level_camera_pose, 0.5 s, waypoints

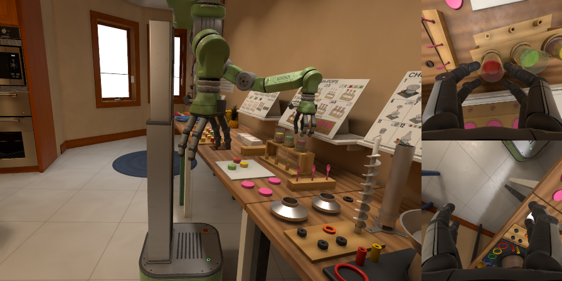R -3 177 621, 0 100 0, 65 0 76, 126, tips 18 -74 147, 18 74 147, -18 74 147, -18 -74 147. L 448 215 1105, 0 100 0, -12 0 99, 40, tips 19 28 146, 18 -28 146, -18 -28 146, -18 28 146. Base. Camera 415, 1 24 97, 100 -5 0
R499544405500600500565500576126t500500500i500500500m500500500r500500500 L612554526500600500488500599040t500500500i500500500m500500500r500500500 B500500500

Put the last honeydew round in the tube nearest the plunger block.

L597545525500600500487500599044t499502500i500498500m500498500r500502500
